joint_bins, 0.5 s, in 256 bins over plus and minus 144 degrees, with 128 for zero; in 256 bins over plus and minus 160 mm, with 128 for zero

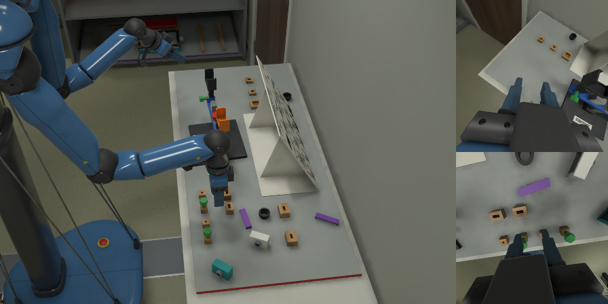R joints -3 17 86 -1 -103 2, 533 -199 110, 0 0 -100, 1 -100 0, 37. L joints 26 -11 128 0 -74 0, 456 393 225, 62 30 -72, 44 -90 0, 38. Torso joints 751. Base. Camera 423 -1278 1348, 9 71 -70, 99 -12 0

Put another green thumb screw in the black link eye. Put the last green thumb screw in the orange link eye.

128 128 127 128 128 128 101 128 129 127 128 128 128 102 128 97 63 128
